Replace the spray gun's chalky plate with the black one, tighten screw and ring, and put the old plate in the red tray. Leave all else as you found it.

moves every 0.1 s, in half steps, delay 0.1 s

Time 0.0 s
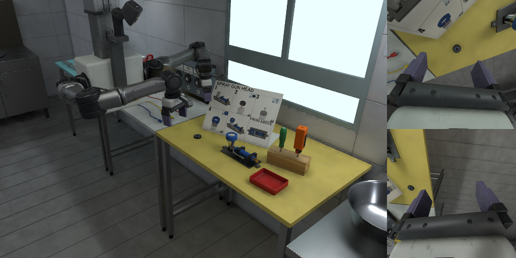C528 R473654558506600501440505420094e395621529 L512671663508599493507493400094e500625748

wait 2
L501500498500502500500
L499502497500506500500
L500504496500512500500
L501504494499516502500
L502504489499520502500
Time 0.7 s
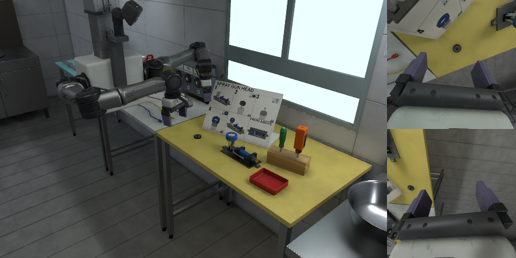C528 R473655558506600501440505420094e395621529 L512671663508599493502493400094e501625748

L503506488499524502500e511512490
L502508485499528502500e512516491
L502508485499532502500e513514487
L502510482499536502500e515512488
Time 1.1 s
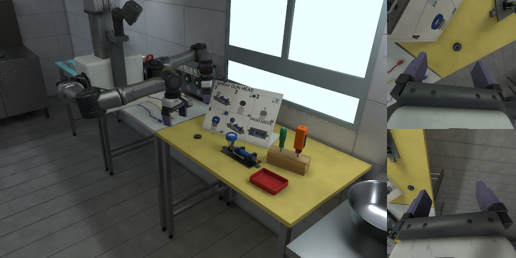C528 R473654558506600501440505420094e395621529 L512672660505599491486492401094e503627746

L503510480497540501500e515514483
L502510478497544501500e517516484
L503512476497548501500
L502512473497552501500
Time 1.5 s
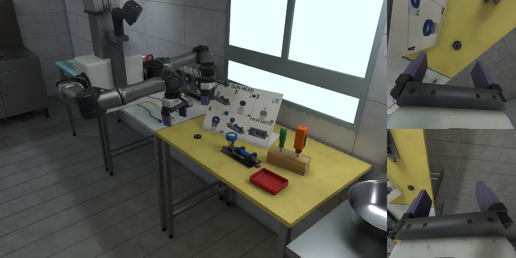C528 R473655558506600501440504420094e395621529 L513675656501599489459490410094e506630743

L503514472496556500500
L502514471496558500500
L502514471495560497500
L503512469495564497500
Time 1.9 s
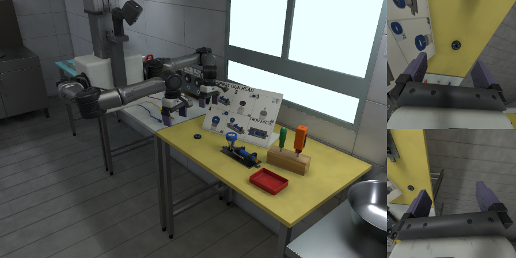C528 R473655558506600501440504420094e395621529 L513677650496599487427488433094e510632738

L502512466493566496500
L502512466493568496500
L500514465493570496500
L502514463493572496500
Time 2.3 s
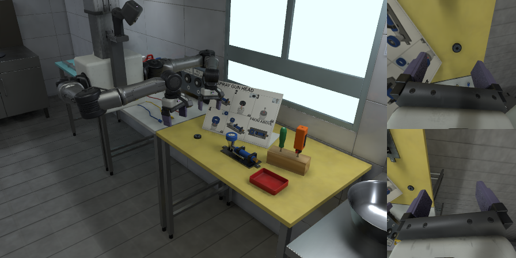C528 R473654558506600501440504420094e395621529 L514680644492599485404489474094e515634732

Re499500502 L502512463493572493500e522504464
Re499500502 L503510464493574493500e520498463
L503508464493574493500e520496463
L502510466493574493500e520500463
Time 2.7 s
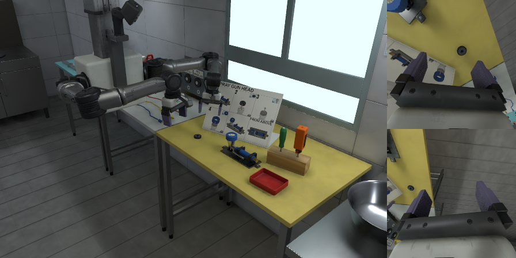C528 R473654558506600501440504420094e395621529 L514683636488598486404493527094e519636725

L502512466491576492500e519494462
Re502498501 L504512467492576490500e517490461
L504508467494574491500e515488460
L504506467494574491500e515490460
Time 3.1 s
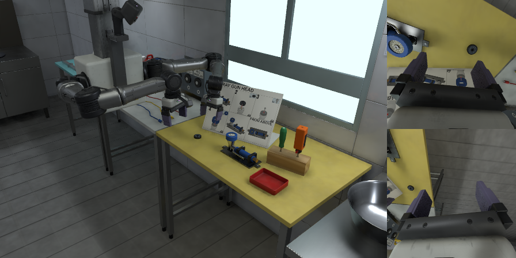C528 R473654558506600501440504420094e395621529 L515685629487598487431500573094e523634717

L505506470494574491500e513488463
L506508471495572490500e513486461
L507506474495568490500e510484464
L507504474496568491500e510482469
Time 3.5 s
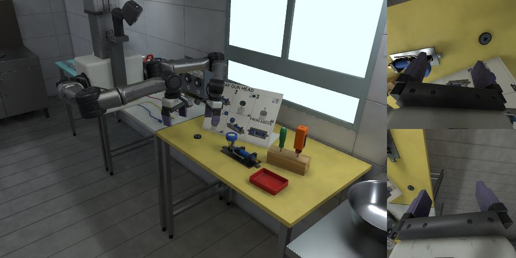C528 R473654558506600501440504420094e395621529 L516686623487599490478507597094e526632708

L508504476496566491500e508484468
L509502477496564491500e507480466
L509502477498560492500e506478471
L510502480498558492500e505480470
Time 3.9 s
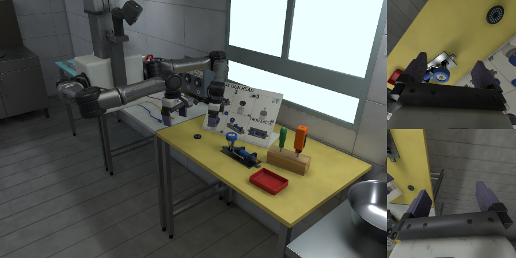C528 R473654558506600501440504420094e395621529 L518687618490599493525509596094e528628701

L511500483500554493500e503480472
L511498486500552493500e502482473
L511498486500548493500e501482475
L510500487500544493500e501482479
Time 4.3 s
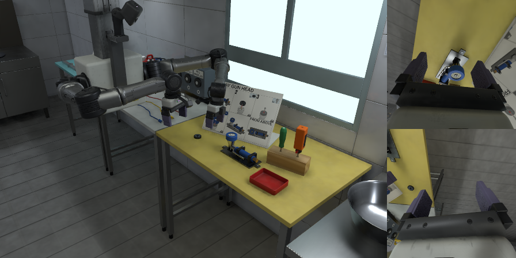C528 R473654558506600501440504420094e395621529 L520687614493600496561508579094e529624695

L510498487501540494500e501482479
L511498490501536494500e500484481
L510498492501532494500e500486486
L509498494500528496500e499486490
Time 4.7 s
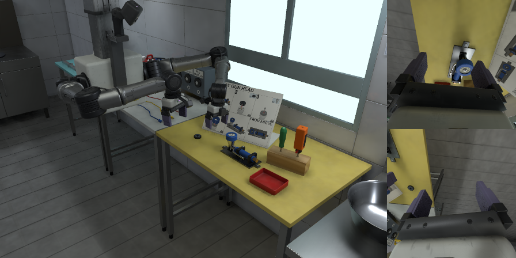C528 R473655558506600501440504420094e395621529 L522687611496600498582504557094e529621691

L506498494502524497500e500488486
L506498494502520497500e499488490
L505498496502516497500
L504498498501512498500
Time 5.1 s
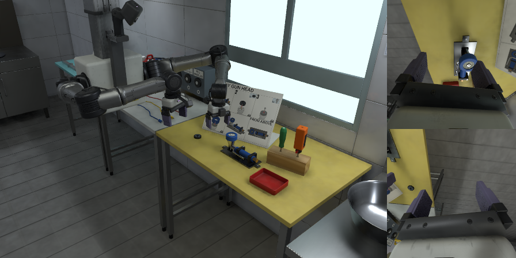C528 R473654558506600501440505420094e395621529 L523687610499600500591501541094e529618689

hold
L501500498
hold
hold
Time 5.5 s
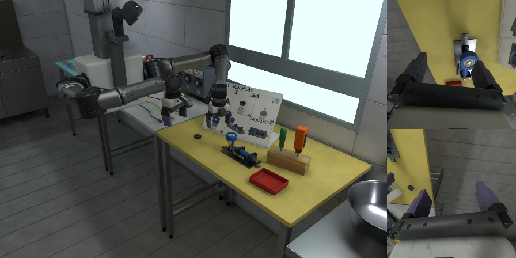C528 R473654558506600501440505420094e395621529 L524686610500600500593500536094e529618688

hold
B500506496
B500518487
B500534475
B499548466
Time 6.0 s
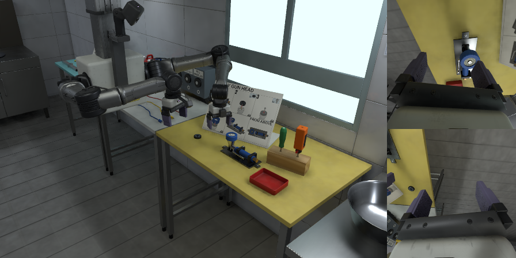C528 R474655558506600501438504421094e395621531 L526687609500600500594500534094e532618688

B498556461
B497556461
B496549465
B496537473
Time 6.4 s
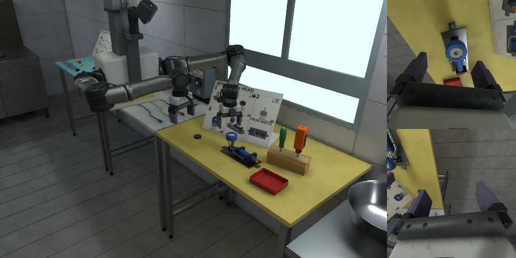C528 R482655564507600500430505429094e399621544 L539686608500600500597500524094e551618685

B497520484
hold
hold
hold
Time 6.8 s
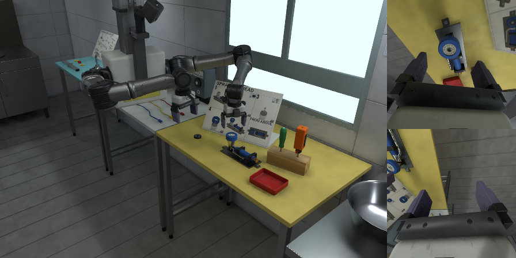C528 R483655566507600500427505431094e401621551 L542686608500600500598500520094e561618684

hold
hold
hold
hold
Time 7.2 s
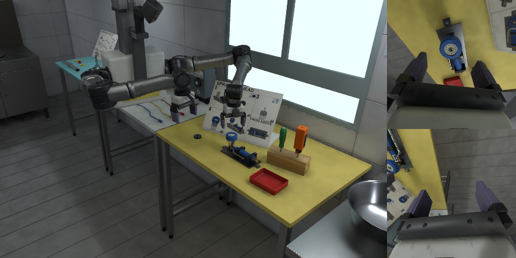C528 R483655565507600500427505431094e401621550 L542686607500600500598500520094e560618684

hold
hold
L498512499500502500482e503514499
L498526496e506530499
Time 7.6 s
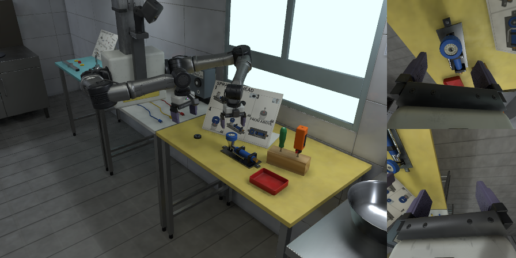C528 R483654565507600500427505431094e401621550 L542687607500600500598500520094e560618684

L498532499500502500500e503524495
L500528500e502514497
L500516500
hold
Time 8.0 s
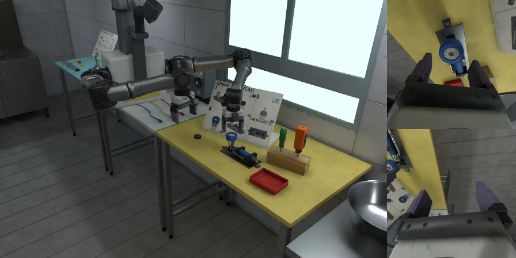C528 R483654565506600500427505431094e401621550 L542692607500600500598500518076e561622683

hold
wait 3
R497500498 L499514502
R491500495498502499500 L500528504
R489498495 L499542506
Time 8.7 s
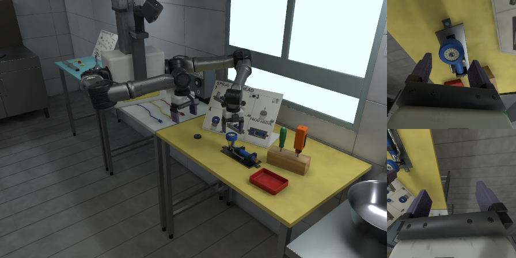C528 R483654565507600500427505431094e401621550 L542693607500600500598500518076e561623683

R489498495497502498500 L498544503
R489498495 L499540502
R488500493497502498500 L500530500500500500470
R486498492 L502516501
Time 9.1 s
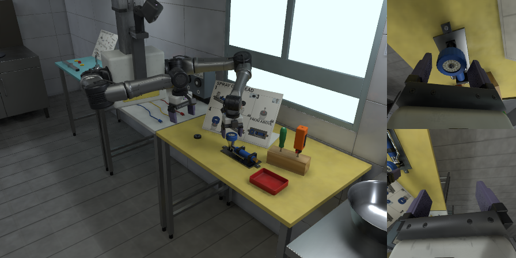C528 R481654564508600498427504432094e398620549 L541702608500600500598500518076e561626681

R482498491497502498500 L500506500500494500500
R479498489495502497500 L500500500500456500500e500498500
R477498488494502499500 L500500500500416500500
R477498488494502499500 L500500500500396500500e500498500
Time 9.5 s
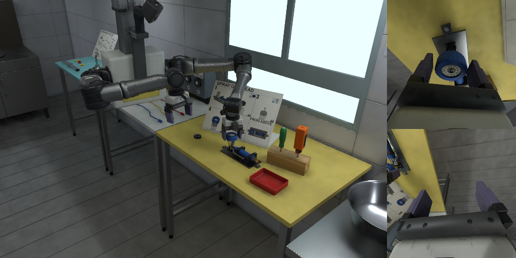C528 R477654562509599495426504433094e394620548 L541704608500600500595500530067e561627681

R476498490495502497500 L500500500500392500500
R477498488495502497500 L500500500500390500500
R477498488497502498500 L500500500500390500500e500498500
R477498488495502497500 L500500500500390500500
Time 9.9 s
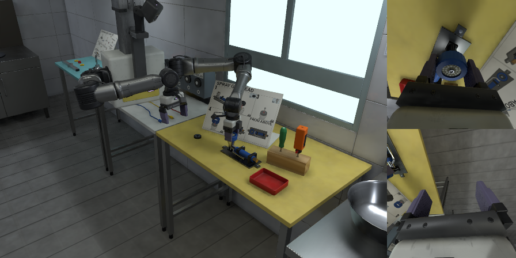C528 R472653560511599491425502434094e388620546 L541704608500600500549500587056e561627681

R477498488495502497500 L502500501500390500500
R477498488495502497500 L502500501500390500500e500500500
R477496488495502497500 L502500501500390500500
R477498488495502497500 L502500501500390500500
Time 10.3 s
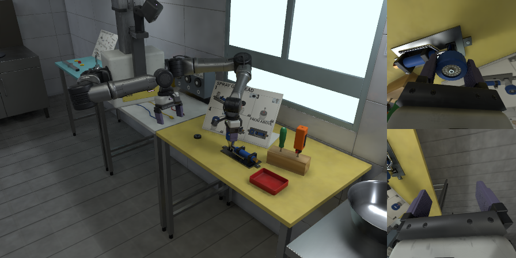C528 R467653557513598487424502435094e383619545 L541704608500600500473500596056e561627681

R477498488494502499500 L500500500500390500500e500500500
R477498488494502499500 L502500501500390500500
R477496488495502497500 L502500501500390500500
R477498488495502497500 L502500501500390500500e498496499
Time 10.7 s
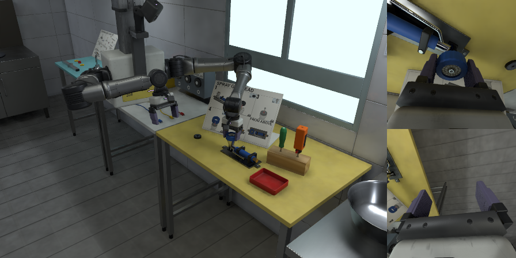C528 R462652555515597483423500436094e377619544 L541704608500600500412500548056e561627681

R477498488495502497500 L502500501500390500500
R477498488497502498500 L500500500500390500500
R476494490495502497500 L500500500500390500500
R477498488495502497500 L500500500500392500500e501498498
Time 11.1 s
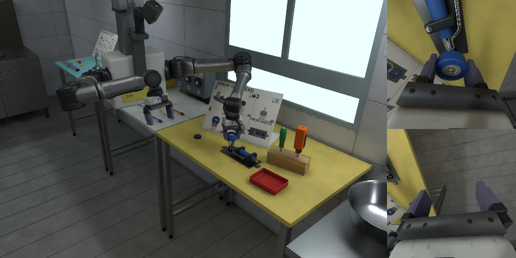C528 R457652552517596479422500437094e371620543 L541704608500600500404500472056e561627681

R477498488495502497500 L500500500500392500500
R477498488495502497500 L500500500500390500500
R476500490495500497500 L500500500500390500500e501502503
R475496487495502497500 L500500500500390500500
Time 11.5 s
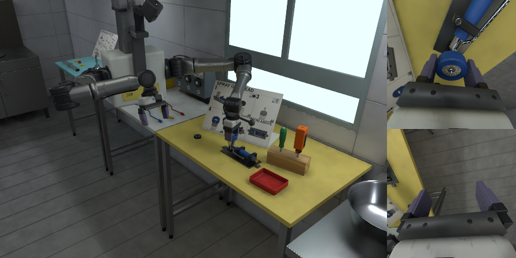C528 R453652550519595475421500438094e365619543 L541704608500600500452500412056e561627681

R477496488495502497500 L500500500500390500500e500500500
R477498488495502497500 L500500500500390500500
R477498488495502497500 L500500500500390500500e500500500
R477498488495502497500 L500500500500390500500
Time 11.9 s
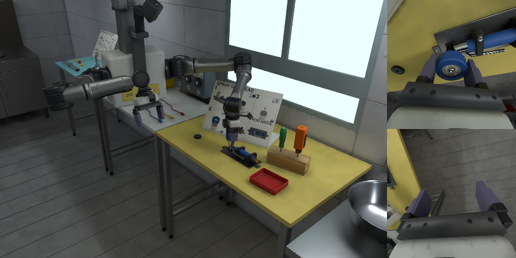C528 R448651547521594472421499439094e359620543 L541704608500600500528500404056e561628681

R477496488495502497500 L500500500500398500511e500498500
R475496487495502497500 L500500500500434500500
R475496487495502497500 L500500500500482500500
R477498488495502497500 L500500500500542500500
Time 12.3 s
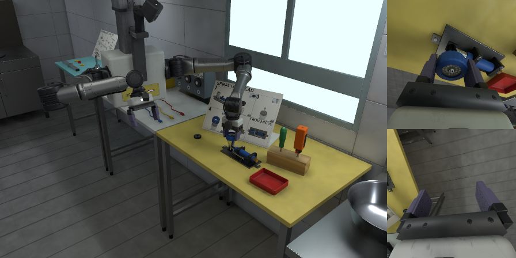C528 R443650545523592468420499441094e353620544 L541704608500600500581500442056e561628681

R477498488495502497500 L500500500500588500500e500498500
R477498488495502497500 L500500500500610500500
R477498488495502497500 L500500500500614500500
R477498488495502497500 L500500500500614500500e498496499
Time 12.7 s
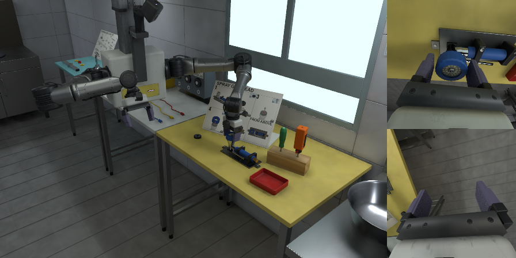C528 R438650542524590464419499442094e347621544 L541704608500600500544500410067e561628681

R477498488495502497500e470502507 L500500500500614500500
R476498490495502497500 L500498500500616500500
R475494487495502497500 L500498500500616500500
R475500487497502498500 L500502500500614500500
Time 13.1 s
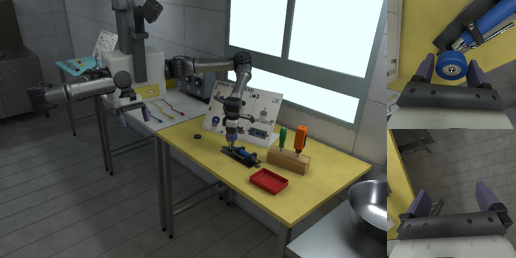C528 R433649540526588460418499443094e341621546 L541703608500600500464500407067e561627681

R477498488495502497500 L500500500500614500500
R477498488495500497500 L500502500500614500500e500498500
R477496488495500497500 L500500500500614500500
R477496488495502497500 L500500500500616500500
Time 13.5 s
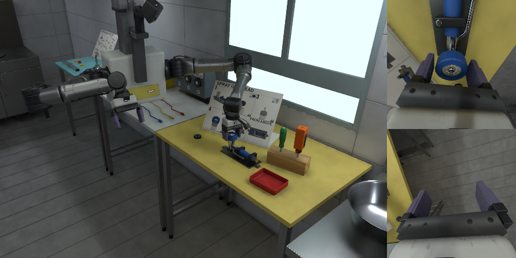C528 R428649537528586457417498444094e335622547 L541704608500600500407500463067e561627681

R477498488495502497500 L500500500500616500500e500498500
R476498490495502497500 L500500500500614500500
R474498489495502497500 L501500498500614500500
R475496487495502497500 L500502500500614500500e500498500
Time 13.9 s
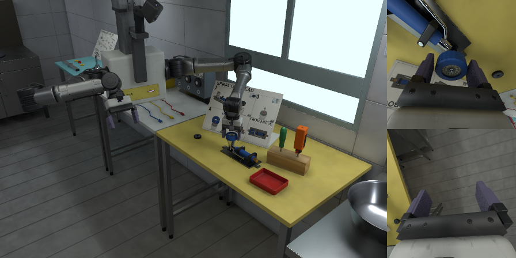C528 R423648535529584454417498445094e329623549 L541704608500600500410500543067e561627681

R475496487495502497500 L500500500500614500500
R477498488495502497500 L500498500500614500500
R477498488495502497500 L502500501500614500500e500500500
R479498489495502497500 L500500500500616500500
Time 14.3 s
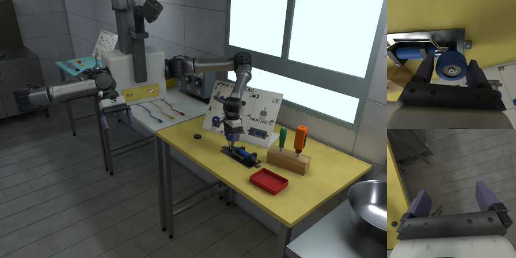C528 R418647532530581450416498446094e324625552 L541704608500600500470500595067e561627681

R479498489495502497500 L500500500500616500500
R480498490 L500502500500614500500e499500497
R482498491498502496500 L500500500500614500500
R487498494498502496500 L500498500500614500500
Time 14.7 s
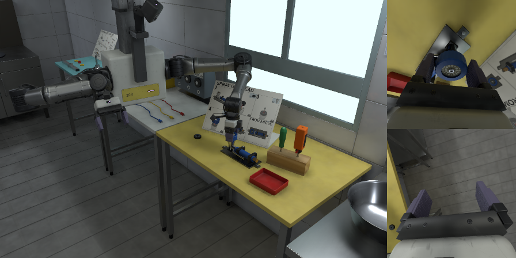C528 R413647530531579447415498447094e319626554 L541704608500600500549500587067e561627681

R489498495 L500500500500614500500e498496499
R492498497498500499500e491498506 L500500500500614500500
R491498495498502499500e487500506 L500498500501608498478
R491498495498502496500e489498507 L500498500501570498500
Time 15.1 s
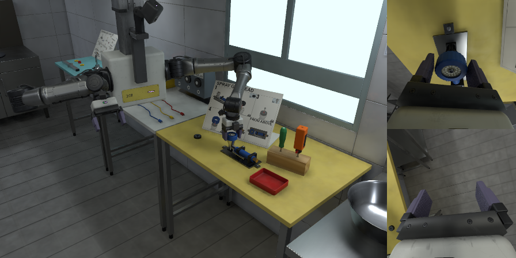C528 R411647529532578446415499448094e316627556 L541704608500600500597500523067e561626681

R491502495 L500502500500528500500
R494500499
hold
hold
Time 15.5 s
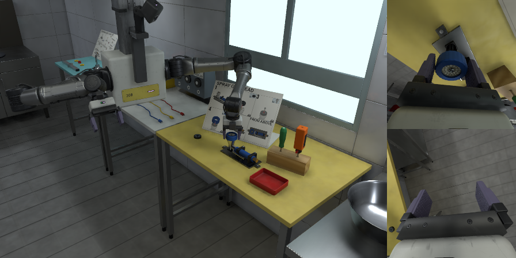C528 R409647528533577445414500449094e314626557 L541704608500600500600500492058e561626681

hold
hold
hold
L500500500500454500500
L500500500500408500500
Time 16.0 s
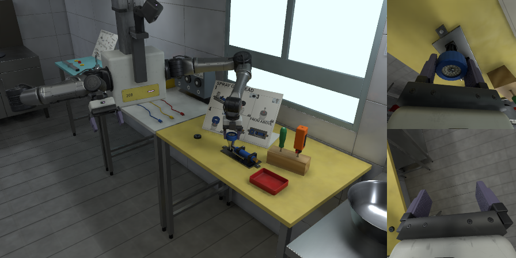C528 R409647528533577445414500449094e314626557 L541704608500600500600500494057e561626681

L500500500500386500500
L501500498500386500500
L501500498500386500500e500498500
L501500498500386500500
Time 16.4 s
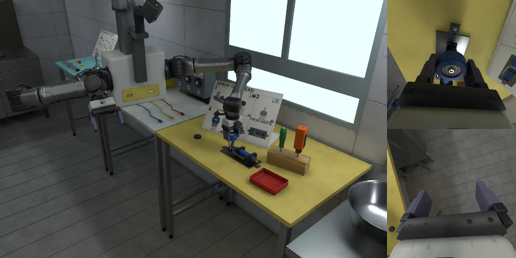C528 R409647528533577445414500449094e314626557 L541704608500600500574500568057e561627681

L502500501500384500500
L502500501500384500500e500498500
L502500501500386500500
L502500501500386500500
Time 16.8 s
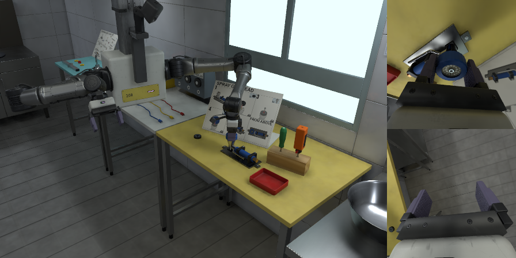C528 R409646528533577445414500449094e314626557 L541704608500600500500500600057e561627681

L502500501500384500500e500502500
L502500501500384500500
L502500501500386500500
L502500501500386500500e500500500
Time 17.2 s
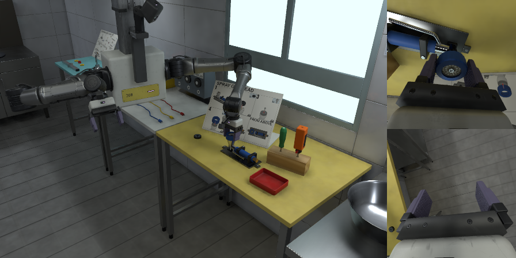C528 R409646528533577445414500449094e314626557 L541704608500600500427500568057e561627681

L502500501500384500500
L502500501500384500500
L502500501500386500500e500500500
L502500501500386500500
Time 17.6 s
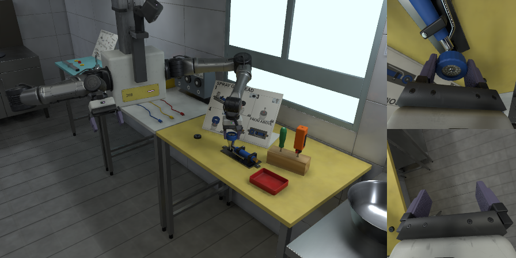C528 R409646528533577445414500449094e314626557 L541703608500600500400500493057e561627681

L502500501500386500500e500498500
L500500500500384500500
L500500500500384500500e500498500
L500500500500386500500
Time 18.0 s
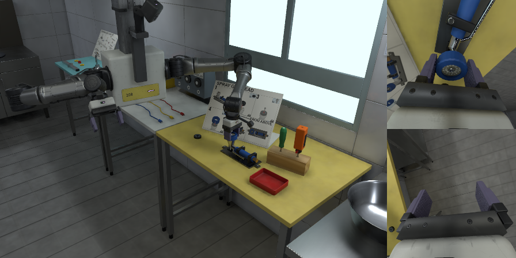C528 R409647528533577445414500448094e314626557 L541703608500600500446500416057e561627681

L500500500500386500500
L500500500500386500500e500500500
L500502500500386500500
L500502500500384500500e500498500
